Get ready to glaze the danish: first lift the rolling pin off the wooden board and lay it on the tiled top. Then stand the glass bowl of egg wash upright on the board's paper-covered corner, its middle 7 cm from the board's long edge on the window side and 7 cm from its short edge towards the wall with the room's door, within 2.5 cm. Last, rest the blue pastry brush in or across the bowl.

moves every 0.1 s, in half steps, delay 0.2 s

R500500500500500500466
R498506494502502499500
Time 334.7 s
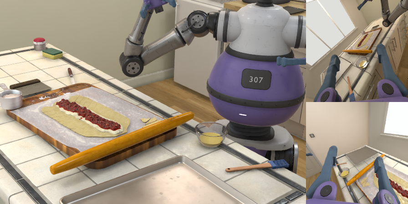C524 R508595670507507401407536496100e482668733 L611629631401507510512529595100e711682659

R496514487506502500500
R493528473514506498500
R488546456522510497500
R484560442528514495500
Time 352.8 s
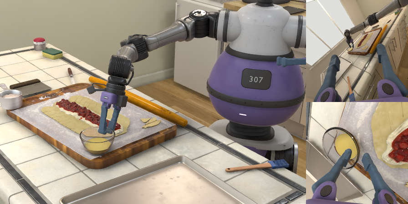C524 R467682597480593468548538579030e486641694 L611629631401507510512529595100e711682660

R504488505 L508500499
R507472510 L521500500
R517450515500498500500 L539500498
R533436519501494504530 L556500497
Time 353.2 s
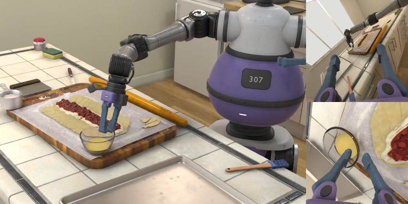C524 R467679598480593468548538579030e485640695 L613629631401507510512529595100e713682661

R560450510502486508500 L564500497
R584472499506478513500 L564500497
R598494486507472517500 L553500496
R605508479507468517500 L541500496
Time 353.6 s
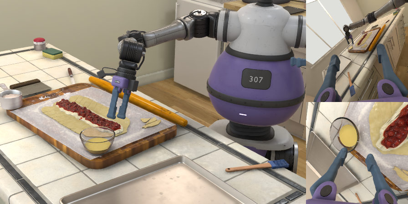C524 R480669601478592468537539585060e484637696 L626629631401507510512529595100e721681666

R607514479507468517500 L529500497
R607512479507468517500 L516500499
R608512478507466517500e535492458
R607512479507468517500e541494456 L502500499
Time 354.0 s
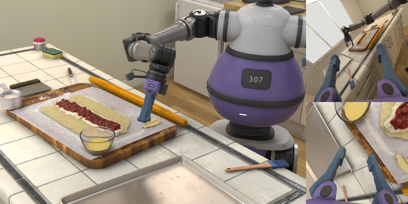C524 R503671596474591467510537592060e491638688 L633629630401507510512529595100e724681669

R607510479507468517500
R607512479507468517500
R607512479506468519500
R607510479506468519500
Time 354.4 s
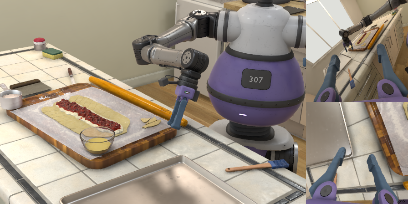C524 R527673592470589465482531593060e501637678 L633629630401507510512529595100e724681669

R607510479507468517500
R607512479507468517500
R607512481505466517500
R607510481505466517500
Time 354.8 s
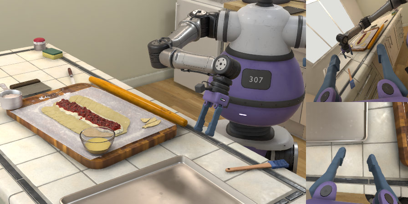C524 R551676587467586462456522587060e517636668 L633629630401507510512529595100e724681669

R607510479507468517500
R607512479507468517500
R602516478505468517500
R592520479505472515500
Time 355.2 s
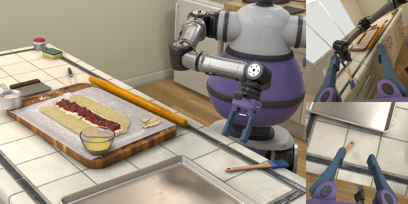C524 R575678583466584458433509573060e536635661 L633629630401507510512529595100e724681669

R569528480504478511500
R545534484502484508500
R520532490
R502522493
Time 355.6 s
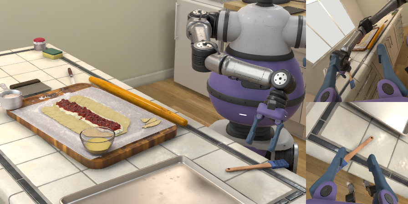C524 R591684578465582455421500561060e553636660 L633629630401507510512529595100e724681669

R497512497
hold
R500500500
hold
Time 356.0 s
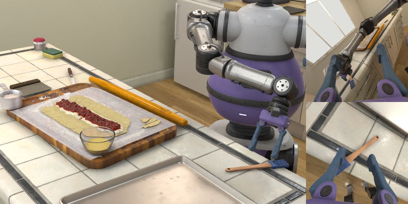C524 R592688577465582454420500560060e555637660 L633629630401507510512529595100e724681669

R500502500500498500500
R499510496
R497522490
R496534489
R496540487
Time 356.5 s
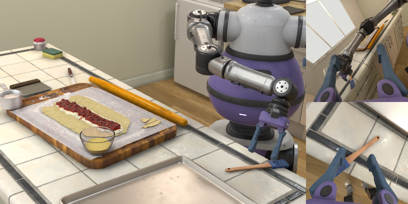C524 R591690576466582454420500560060e555638660 L633629630401507510512529595100e724681669

R495532491
R496520495
hold
R500502500
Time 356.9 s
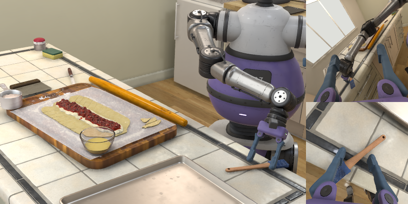C524 R590697574466582454420500560060e558642661 L633629630401507510512529595100e724681669

R500500500500498500460
R500500500500498500460
R500500500500500500460
R500500500500500500460
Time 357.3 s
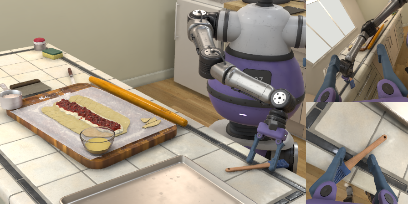C524 R590697574466582454419500559046e558642661 L633629630401507510512529595100e724681669

R500502500500500500490
R500504500500500500490
R501504502502500499490
R503496501502500499491
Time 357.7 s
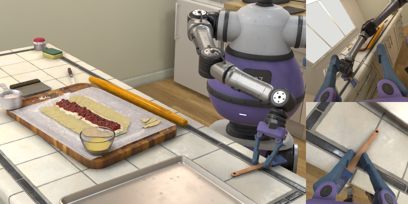C524 R590696574466582453419500559018e558641661 L633629630401507510512529595100e724681669

R503482501500500500491
R501468502500500500494
R499454498500500500492
R500464500
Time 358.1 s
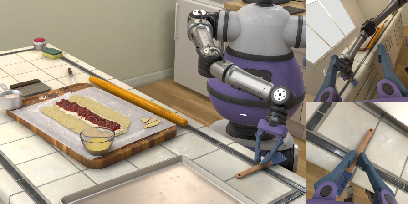C524 R590692574466582453420501559008e556639660 L633629630401507510512529595100e724681669

hold
hold
R500496500500500500540
R500490500500500500540
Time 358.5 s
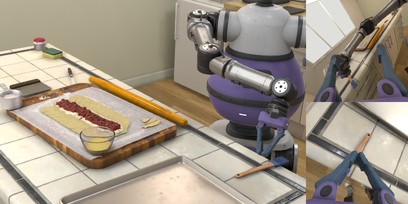C524 R590688574466582454420501559000e556637660 L633629630401507510512529595100e724681669

R500492500500500500540
R500498500500500500540
R500502500500500500540
R500502500500500500540
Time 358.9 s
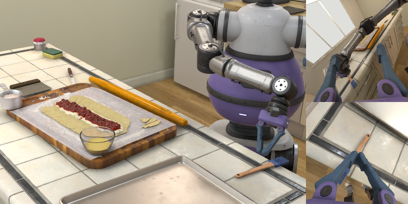C524 R590686574466582453419501559001e556636660 L633629630401507510512529595100e724681669

R500500500500500500539
hold
hold
hold
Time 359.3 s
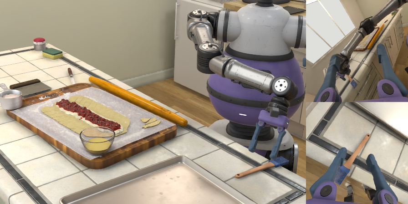C524 R590686574466582453419501559060e556636660 L633629630401507510512529595100e724681669

R501502502500496500492
R503506501500492500500
R503510501500488500500
R505512503500482500500
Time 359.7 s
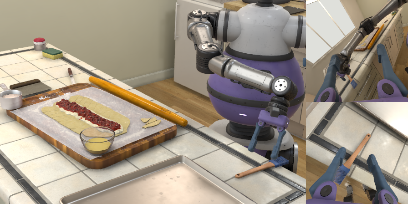C524 R591687574468582453418501557058e554637660 L633629630401507510512529595100e724681669

R503518501500482500500
R499526496501486502500
R498534492
R498536492500498500500
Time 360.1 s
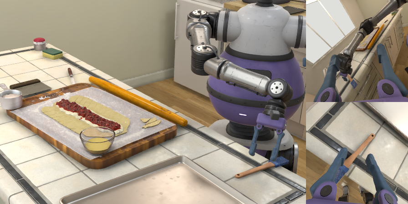C524 R591691574473582449411500546052e550639660 L633629630401507510512529595100e724681669

R496526495
R499516496
R499508498
hold
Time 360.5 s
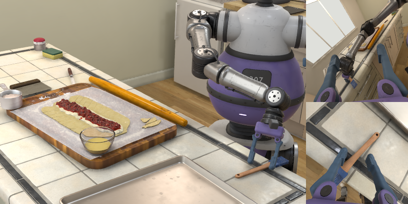C524 R590697573474582449411500546052e552642660 L633629630401507510512529595100e724681669

hold
R500500500500500500460
R500500500500500500460
R500500500500500500460
R500500500500500500460
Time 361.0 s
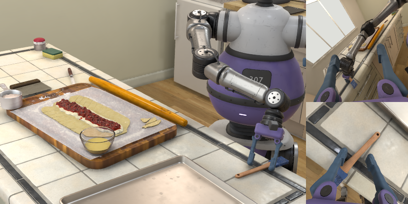C524 R590697573474582449411500546046e552642660 L633629630401507510512529595100e724681669

R500500500500500500475
hold
R500498500
R500490500
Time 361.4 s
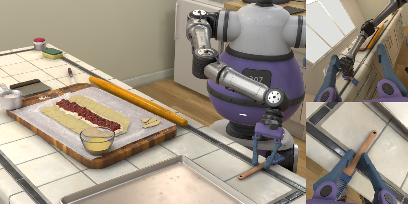C524 R590696573473581448411500546017e552642660 L633629630401507510512529595100e724681669

R500474500
R500466500
R500456500
R500464500
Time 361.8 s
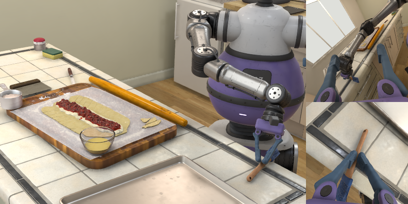C524 R590691573474582449411500546003e551639660 L633629630401507510512529595100e724681669

R498480501
hold
hold
R500500500
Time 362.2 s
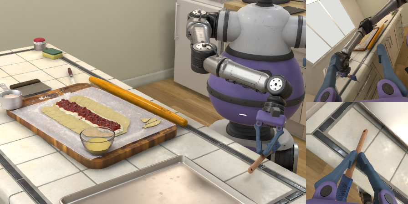C524 R590686573474582449411500546003e550636660 L633629630401507510512529595100e724681669

hold
R500498500500500500540
R500494500500500500540
R500492500500500500540
R500494500500500500540
R500498500500500500528
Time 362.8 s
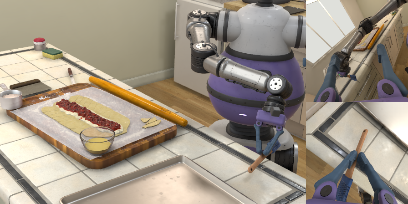C524 R590685573474582449411500546012e550636660 L633629630401507510512529595100e724681669

hold
hold
hold
hold
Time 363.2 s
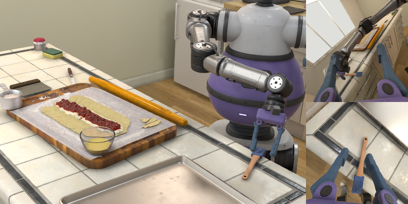C524 R590685573474582449411500546046e550636660 L633629630401507510512529595100e724681669

hold
hold
hold
R499504509502498499488
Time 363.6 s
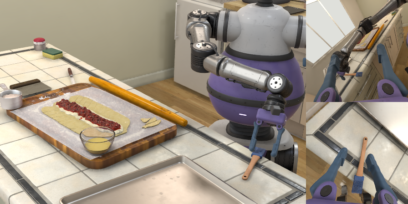C524 R590685573474582449411500546052e550636660 L633629630401507510512529595100e724681669

R494506521505498496500
R490512535509496495500
R487520544509496495500
R488530535507496496500
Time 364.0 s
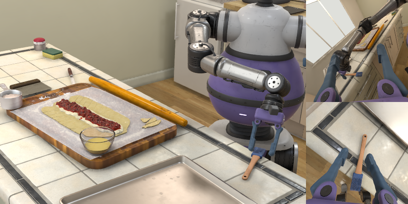C524 R589686577476584451410500544040e545637660 L633629630401507510512529595100e724681669

R491536518506498498500
R493538504504498499500
R495536497502500499500
R496526495
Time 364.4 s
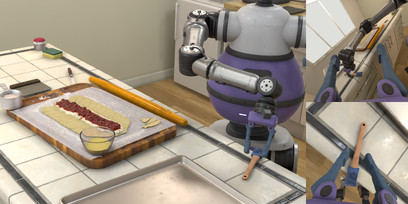C524 R587693582479586454409500542040e539641661 L633629630401507510512529595100e724681669

R501516496
hold
hold
R500498500500500500460
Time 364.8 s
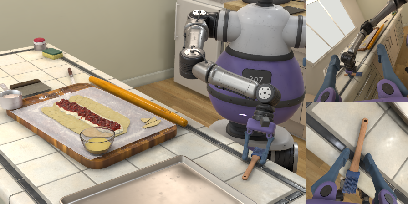C524 R587698581479587455409500542040e540642661 L633629630401507510512529595100e724681669

hold
R500500500
hold
hold
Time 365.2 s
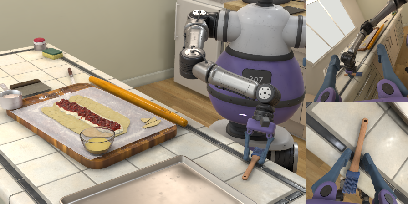C524 R587697581479587455409500542018e540642661 L633629630401507510512529595100e724681669

hold
R500498500
R500488500
R500476500
R500462500
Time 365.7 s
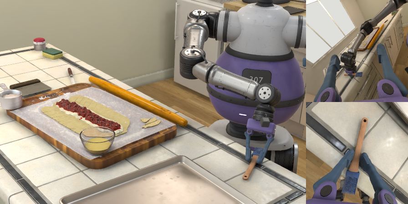C524 R587697581479587455409500542017e540642661 L633629630401507510512529595100e724681669

R500452500
R500458500
R500474500
hold
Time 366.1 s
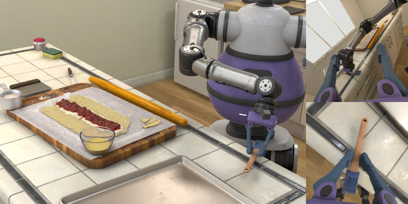C524 R587688581479586454409500542017e539637661 L633629630401507510512529595100e724681669

hold
R500500500
hold
R498498501
R485498500
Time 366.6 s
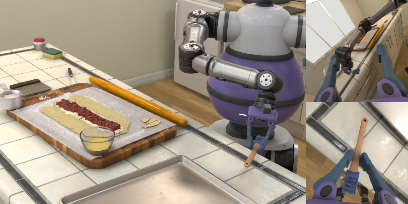C524 R587686581479587455409500542017e539637661 L633629630401507510512529595100e724681669

R469496501
R444492501
R419488503
R401486504
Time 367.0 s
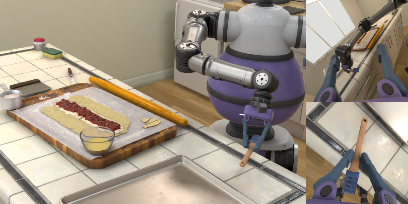C524 R580685582479586454409500542017e533636662 L633629630401507510512529595100e724681669

R392484505500502500500
R392482503
R392484503502502499500
R392484503
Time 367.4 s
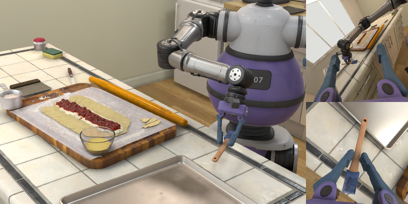C524 R556682582479586454410500543017e516635668 L633629630401507510512529595100e724681669

R392484503500502500500
R392482503
R392482505501502502500
R392484505
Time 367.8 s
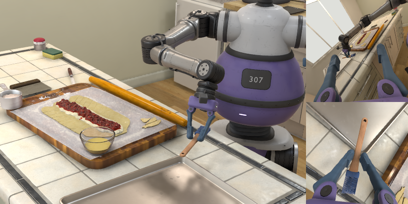C524 R532678583478587455410500544017e502633676 L633629630401507510512529595100e724681669

R392484503500502500500
R390484503
R390484503498502501500
R392484505
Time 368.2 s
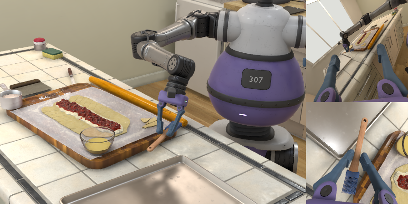C524 R508674584478587456411500545017e494632684 L633629630401507510512529595100e724681669

R392484505500502500500
R392484503
R392484503
R401484504501502502500
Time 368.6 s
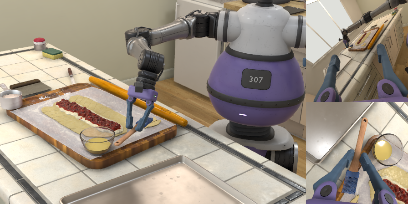C524 R483671584477587456411500546017e489631688 L633629630401507510512529595100e724681669

R411488503
R429496501498502501500
R446506502
R469520501
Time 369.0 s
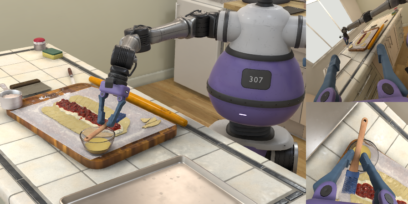C524 R464669585477587456412500547017e490629688 L633629630401507510512529595100e724681669

R489532499
R499530498
R500520500500500500519
R501510502
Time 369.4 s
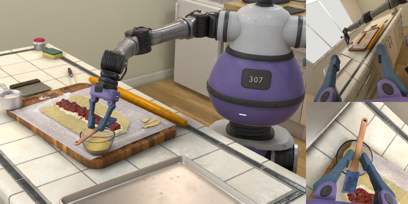C524 R460674585476586456412500547017e490631688 L633629630401507510512529595100e724681669

hold
hold
hold
hold
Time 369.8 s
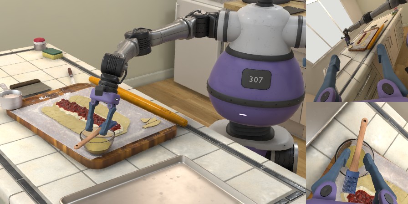C524 R460675585477587456412500547036e490632688 L633629630401507510512529595100e724681669

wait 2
R501490502
R504476505
R509458514
R515442527500500500540
R524436543500500500540
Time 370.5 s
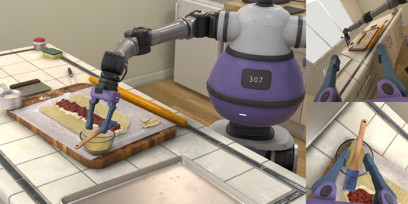C524 R460672586477586456412500547036e488630690 L633629630401507510512529595100e724681669

R533440559502500499540
R540446567502500499537
R543452570e467482561
R540460567e473482559
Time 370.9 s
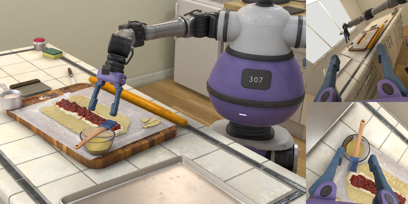C524 R466658597476586456412500547083e480626702 L633629630401507510512529595100e724681669

R536466562
R530472549
R524476536
R516486524
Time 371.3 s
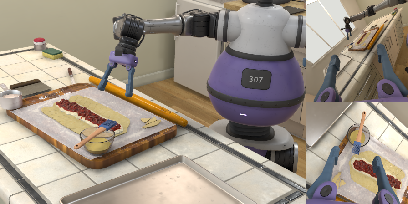C524 R475649611476586455412500547090e475623712 L633629630401507510512529595100e724681669

R509492516
hold
hold
hold
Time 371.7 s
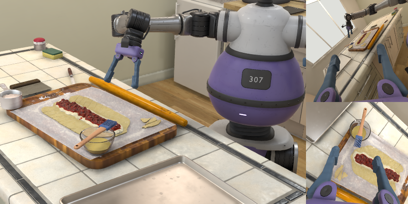C524 R478646616476587456412500547090e474623715 L633629630401507510512529595100e724681669

hold
R500500500
hold
hold
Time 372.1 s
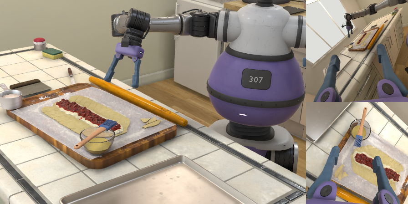C524 R478646616476587456412500547090e474623715 L633629630401507510512529595100e724681669

hold
hold
hold
